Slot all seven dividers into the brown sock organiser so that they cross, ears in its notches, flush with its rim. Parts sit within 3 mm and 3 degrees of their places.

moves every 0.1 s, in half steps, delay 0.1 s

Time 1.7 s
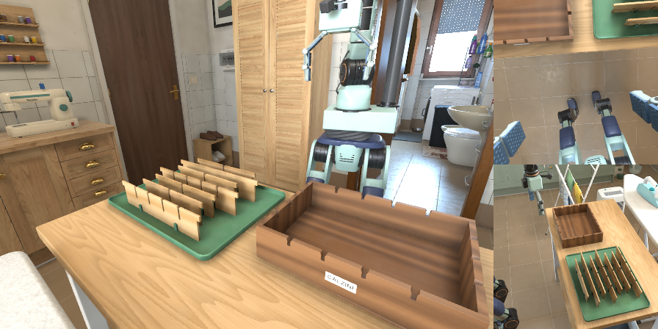C521 R560507428500600500411500546138e606415499

hold
B502498500
B509492500
B518485500
B526478500
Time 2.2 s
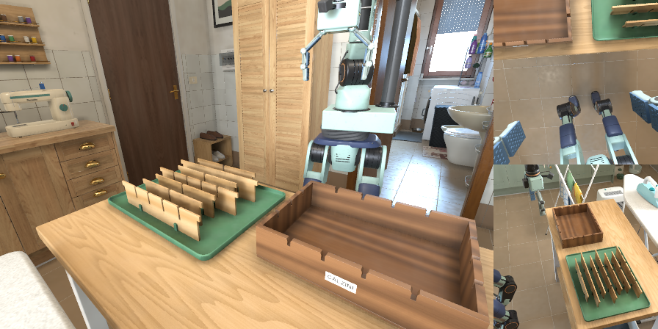C521 R555506426500600500411500546138e601415497

B532473500
B537469500
B539468500
B538468499
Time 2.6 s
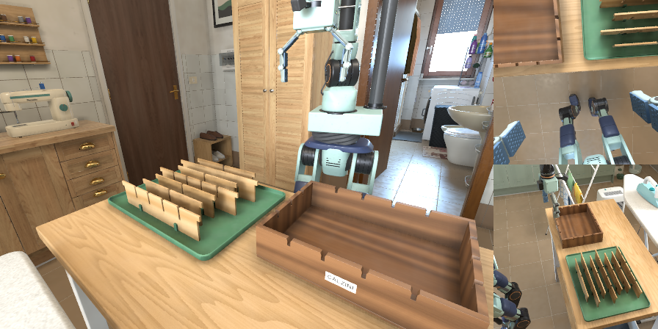C521 R536507418500600500411500546138e583415489

B535470499
B531474500
B526478500
B517485500
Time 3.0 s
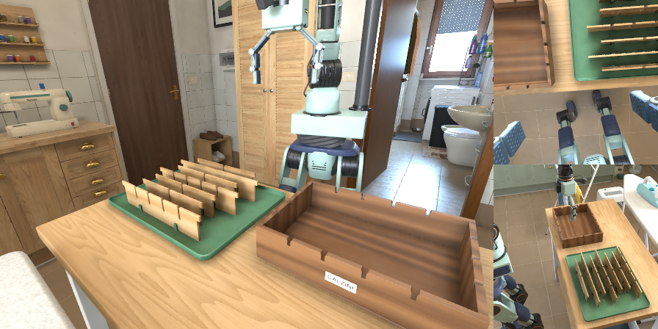C521 R519507411500600500411500546138e566415482

B508493500
hold
hold
hold
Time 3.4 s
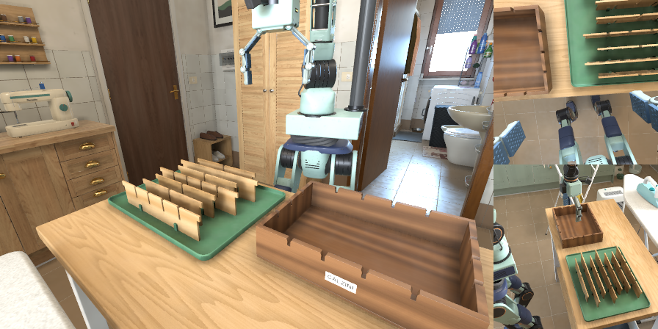C521 R517507410500600500411500546138e563415481

hold
hold
R494504500500496500460
R485510502500490500460
R470520505500482500460
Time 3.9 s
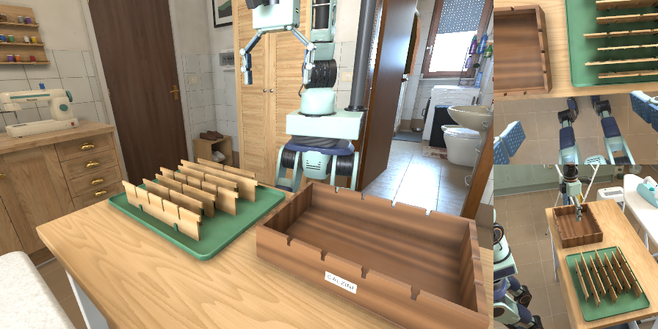C521 R516507411500600500410500544134e563415480

R459528506500474500460
R452532505500468500460
R445536506500464500460
R444538508499464501460
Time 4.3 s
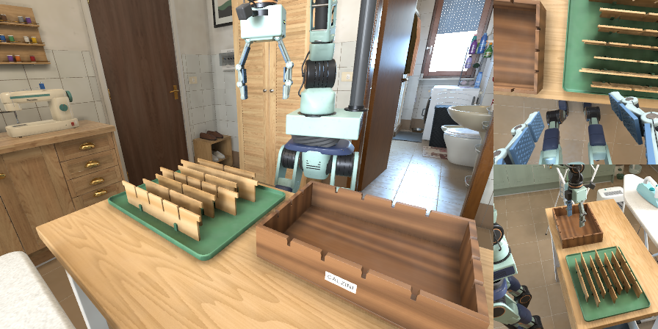C521 R507513412501600501403500524080e560417473

R445538509499464501460
R445536509499464501471
R444538508501464501500
R445538506501464501500
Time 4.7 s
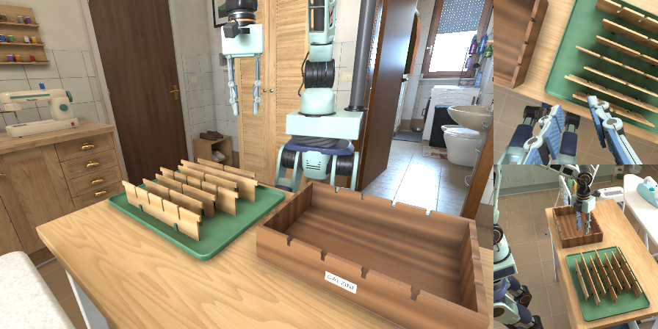C521 R494522413501600500400501497029e554420466

R445538506499464501500
R444538508499464501500
R445538509499464501500
R447540508499464501500
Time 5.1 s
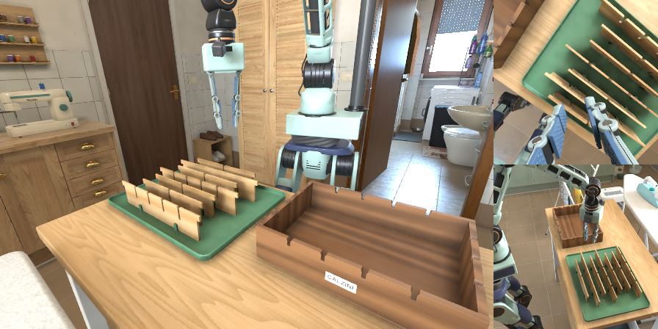C521 R482530415501600501405501469029e546424460

R445542506499464501500
R444544508500464500500
R447542508499464501500
R449542508499466501500
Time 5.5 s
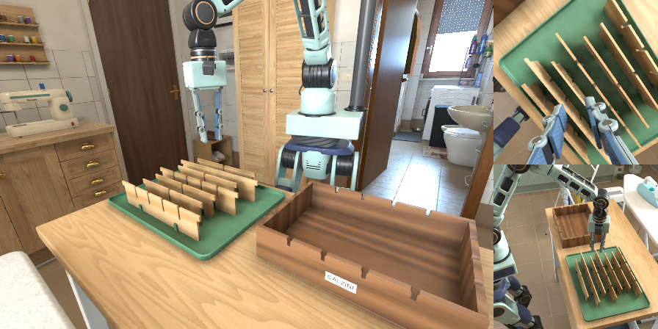C521 R470540416501600500417501444029e536430455

R455540507499470501500
R461538504500474503500
R466534504500478503500
R475530504500484500500e478520488
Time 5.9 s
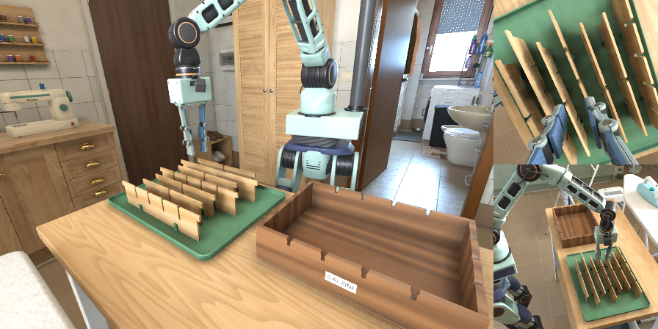C521 R461548417500600500431500427029e527436453

R480528504500488500500
R490522502499492501500
R494514500
hold
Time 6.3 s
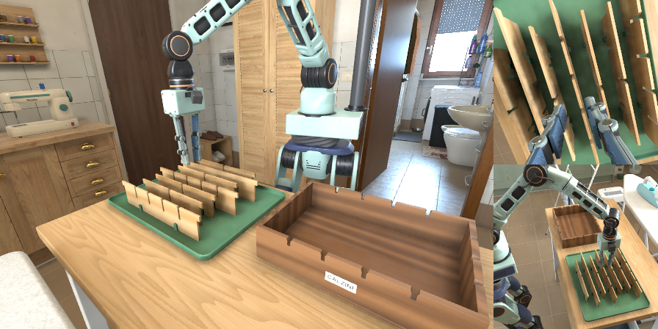C521 R457554418500600500437500422029e524439451

hold
hold
hold
hold
R500506497
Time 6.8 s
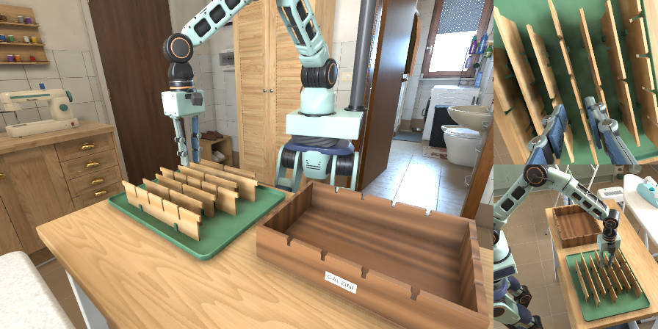C521 R457554418500600500437500422029e524439451

R503514494501498499500
R504528493
R501538493
R501546496
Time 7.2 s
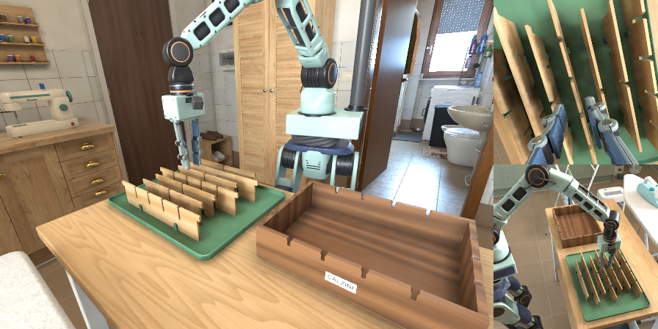C521 R457558417501600500438501422029e522441449

R501550499
R500548500
R500536500
R500520500
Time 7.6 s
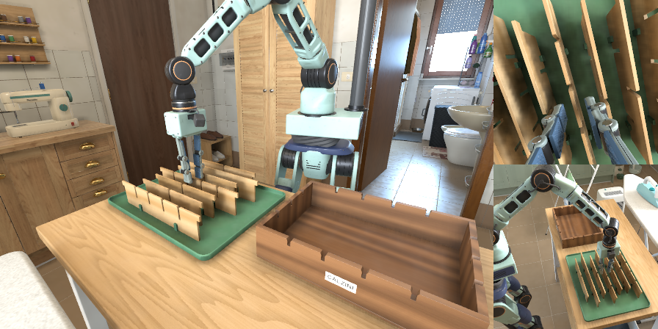C521 R457569416501600501438501422029e519446447

R500506500
hold
R501500501500500500471
R500500500
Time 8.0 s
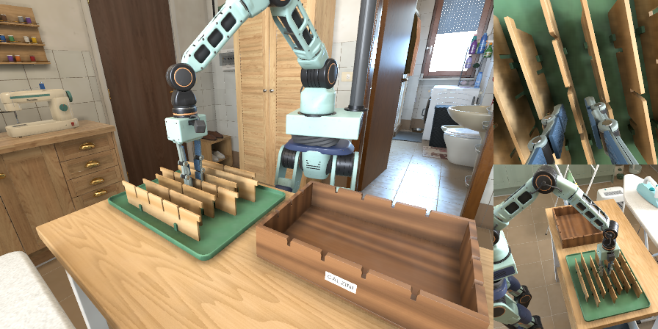C521 R457570416501600500438501422029e519446447

hold
hold
hold
hold
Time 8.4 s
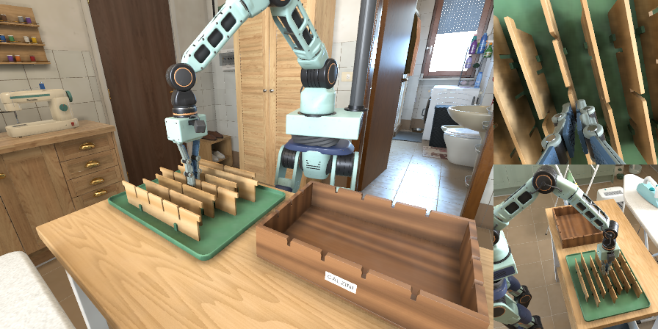C521 R457570416501600500438501422004e519446447

hold
hold
R500488500
R500470500
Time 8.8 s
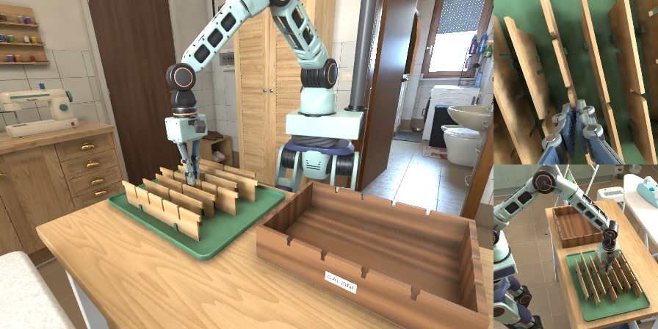C521 R457569416501600500438501422004e519446447

R500444500
R501420499
R515408492e540460515
R533408485
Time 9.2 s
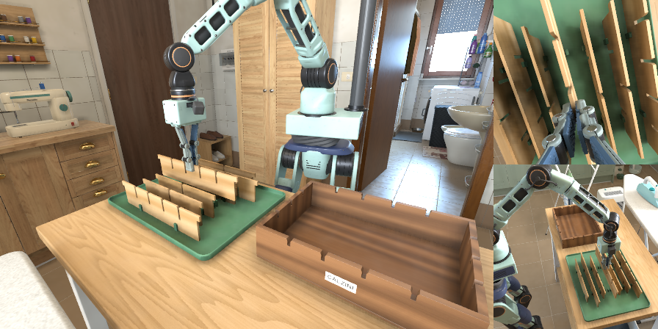C521 R459554416500600500438500422004e525439451

R560426468
R579448459
R589470454
R593480453
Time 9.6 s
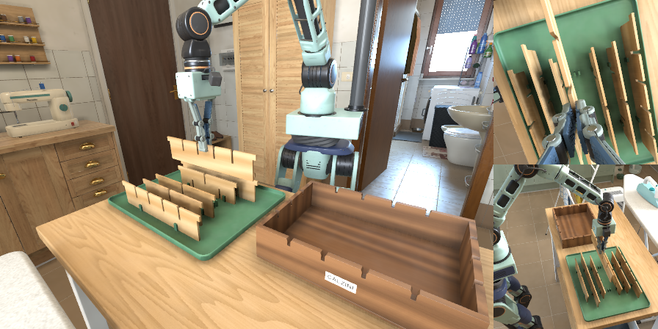C521 R475542408500600500438500422004e537430453

R596490453
R599496450
R596498450
R597500451e545492493
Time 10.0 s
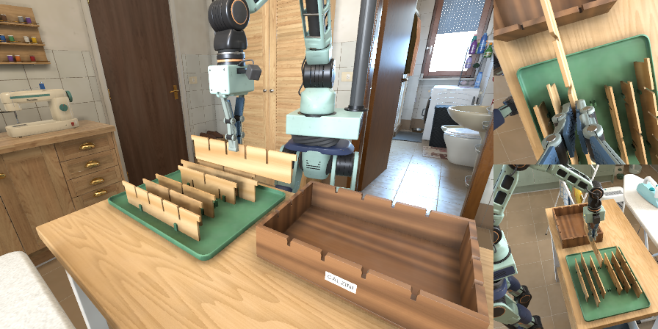C521 R496540397500600501438500422004e547427453

R595500454
R594500451
R597500451
R596500453
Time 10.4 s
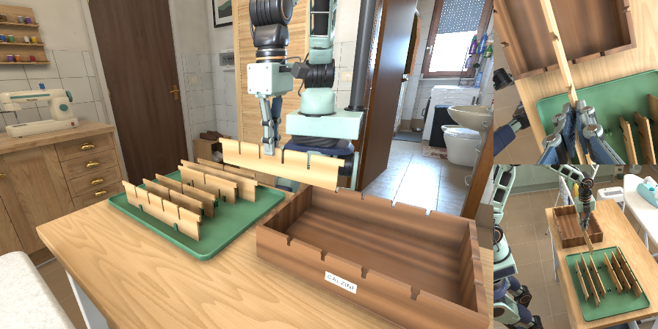C521 R517540387500600501438500422004e556426451

R596500453
R597500451499500499500
R596502450
R593502453
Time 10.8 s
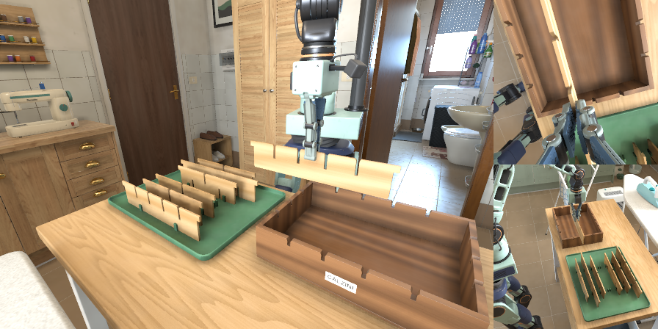C521 R538540376500600500438500422004e563427448

R587506456e537514477
R581508460
R569512466
R557514471
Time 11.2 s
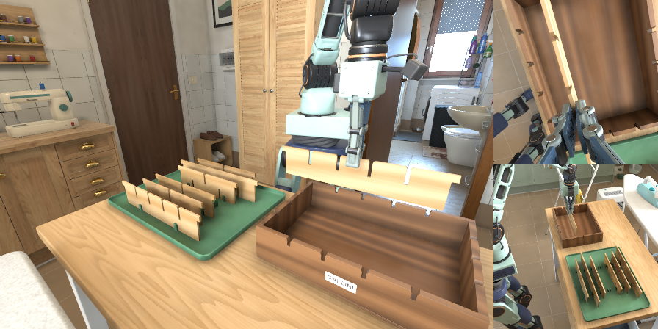C521 R556542368500600501438500422004e570431443

R542518479
R529520486
R517516491
R508512497
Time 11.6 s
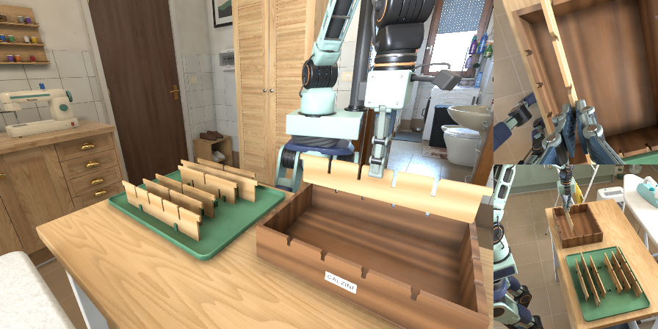C521 R563546364500600500438500422004e573433440

hold
R500502500
hold
hold
R499506501
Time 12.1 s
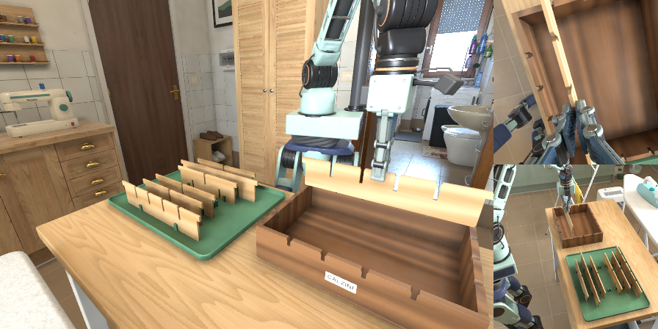C521 R563547364500600500438500422004e573434439

R496512502
R496520502
R499524501
R499526501
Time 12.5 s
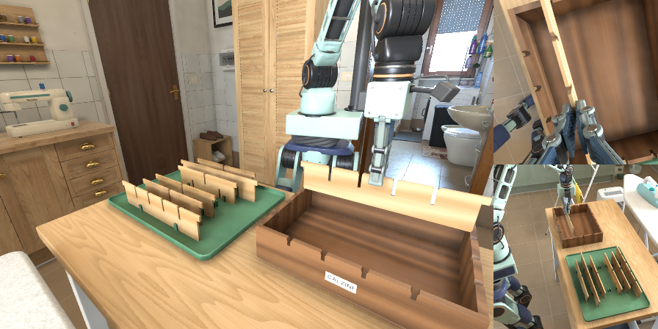C521 R563551364500600500438500422004e573435438

R499528501
R500530500
R500532500499500501500
R500534500
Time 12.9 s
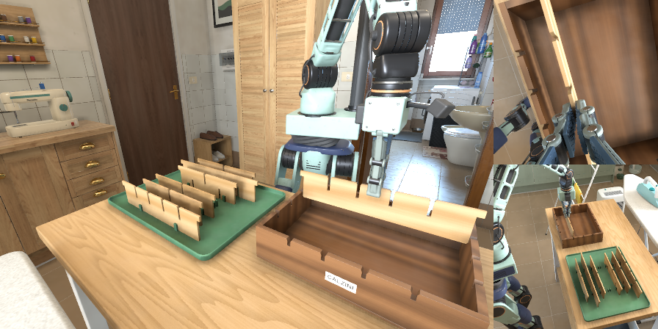C521 R563558364500600500438500422004e573437435

R500532500
R500532500
R500532500
R500528500
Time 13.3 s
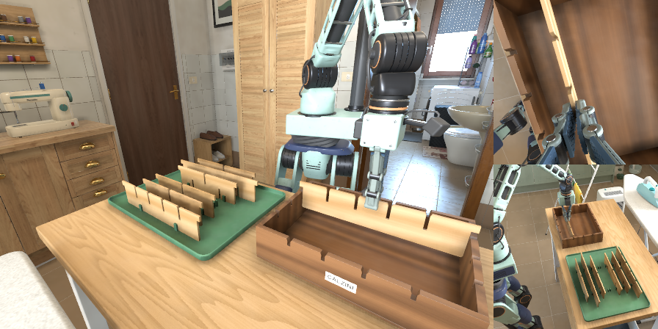C521 R562565364500600500438500422004e573440432

R500524500
R501520501
R500514500
R500506500
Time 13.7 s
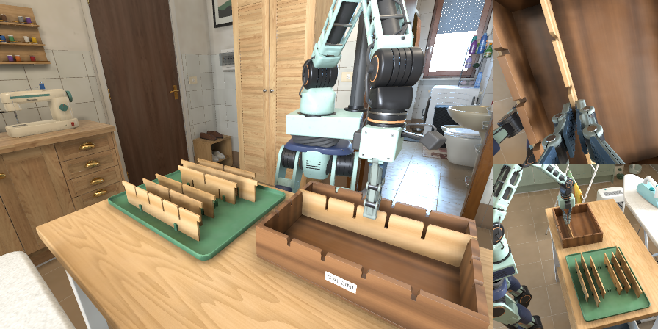C521 R563570364500600500438499422004e573442430

hold
hold
R500504500500500500524
hold
hold
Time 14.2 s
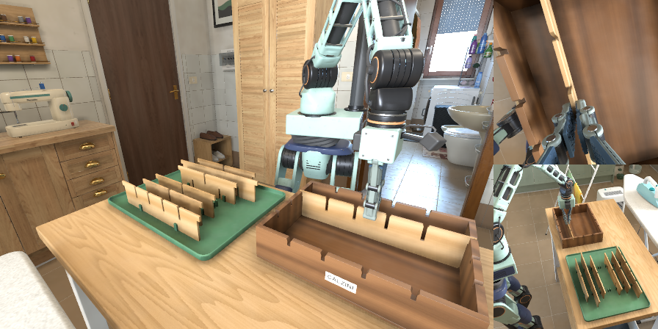C521 R563570364500600500438499422012e573443430

hold
hold
hold
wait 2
R500486500
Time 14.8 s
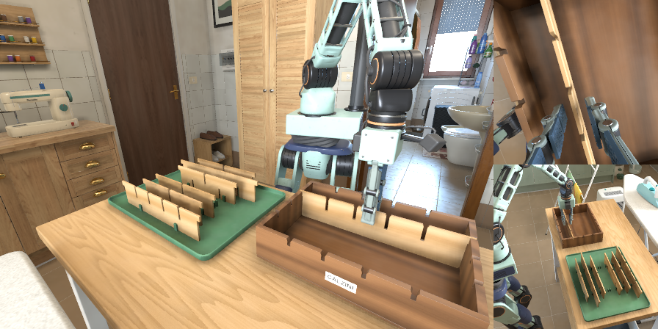C521 R563570364500600500438499422030e573442430

R499470501
R489448503
R473432505
R444438511e483474528
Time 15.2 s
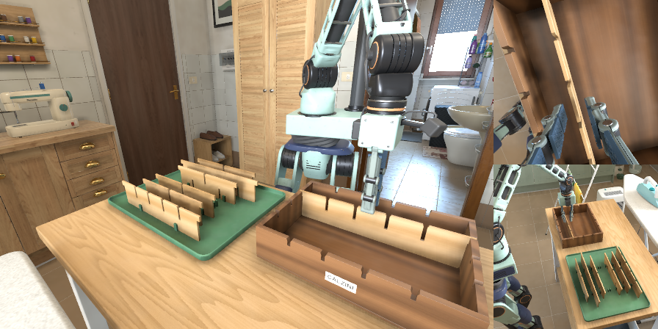C521 R560560365499600499438499422030e571437435

R416454517
R400472522
R398484522
R396492524
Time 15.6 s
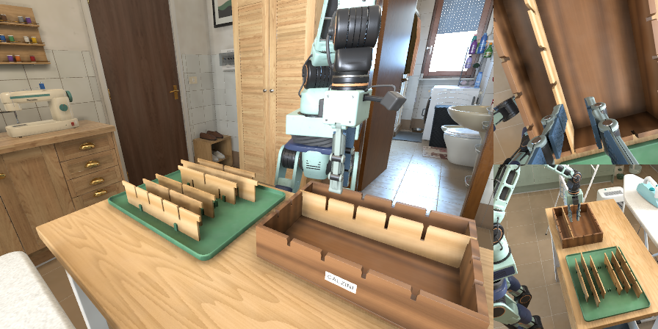C521 R540553369500600499438499422030e563434439

R396496524
R396498524
R395500522
R395500522
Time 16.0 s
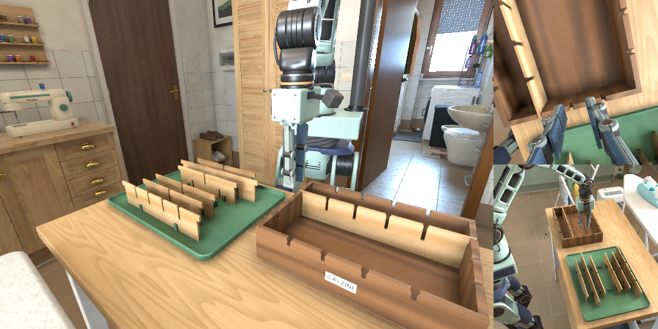C521 R516552374500600499438500422030e552435440

R396500524e459516494
R393500524
R395502522
R395500522
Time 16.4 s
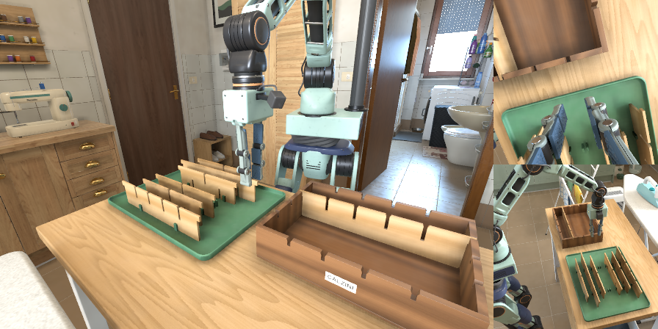C521 R493552379500600500438500422030e541439439

R396500524
R398500522
R393500524
R393502524
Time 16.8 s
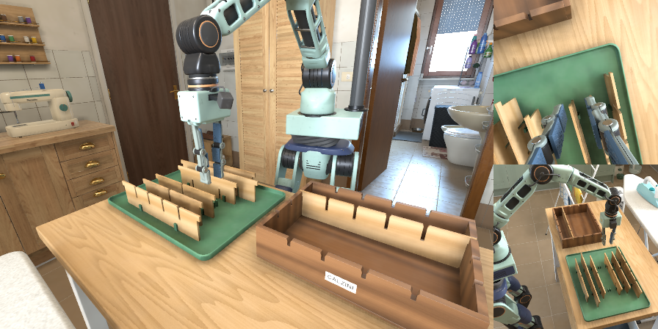C521 R470552384500600500438500422030e529446439

R396504524
R403508522
R414510519
R426512516
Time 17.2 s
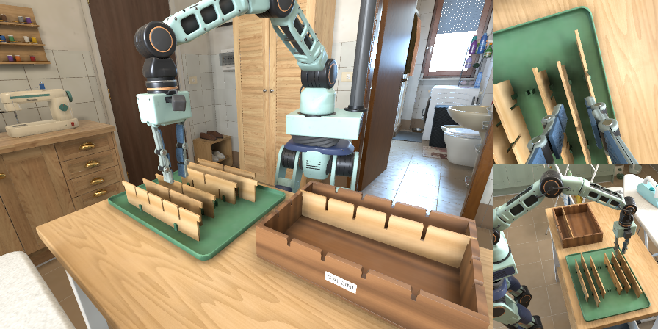C521 R449553389501600500438500422030e515457440

R438516514
R454520512
R466520507
R482518502
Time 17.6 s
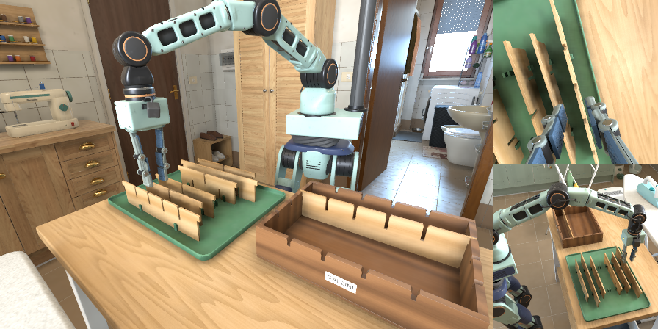C521 R438557391500600500438500422030e508466440

R493514502
hold
hold
hold
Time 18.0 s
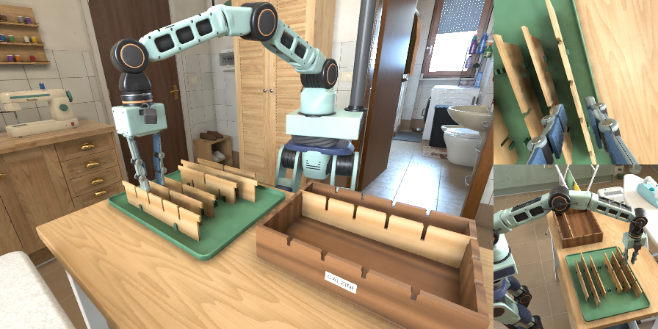C521 R438559391500600500438500422030e507467440

hold
R499512499
R499524499501500499500
R497538500
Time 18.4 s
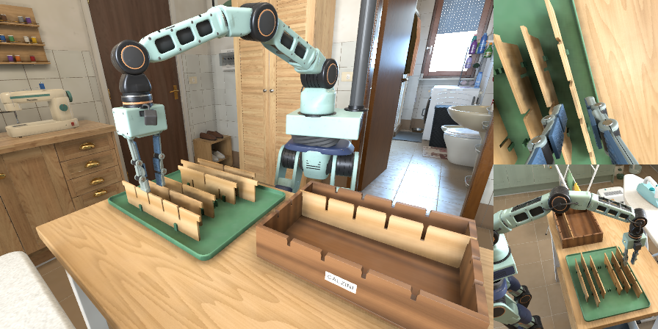C521 R437561391500600500438500422030e507469440

R499546501e497522489
R500542500
R501530499
R500514500
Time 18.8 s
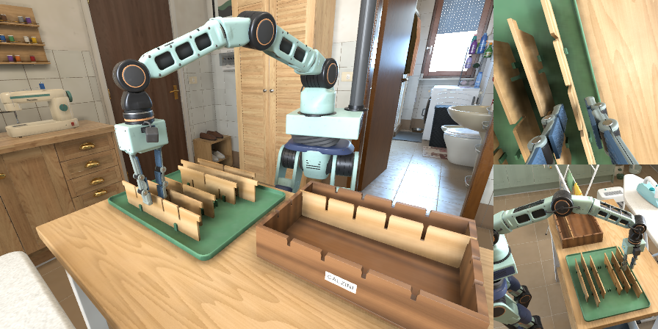C521 R437570391501600500438501422030e506473438

hold
hold
R500500500500500500470
hold
hold
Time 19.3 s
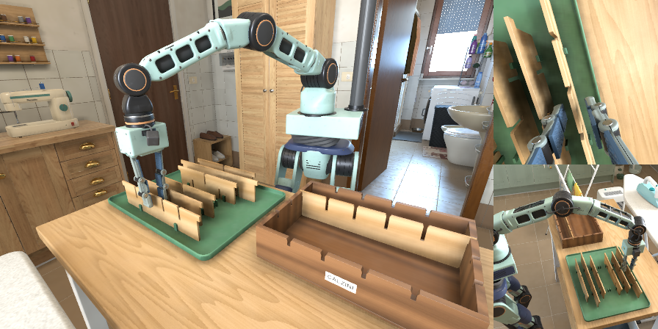C521 R437570391501600500438501422024e506474438

hold
hold
hold
hold
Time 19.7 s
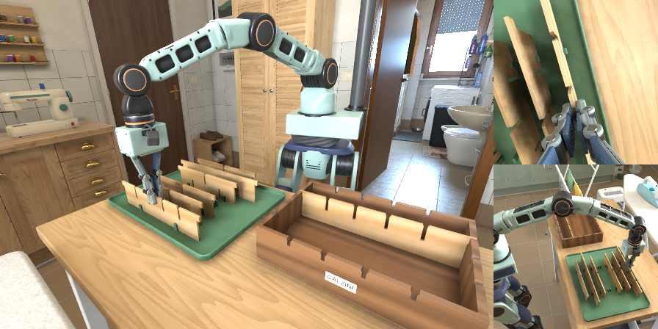C521 R437570391501600500438501422004e506474438

hold
R500486500
R500470500
R500444500
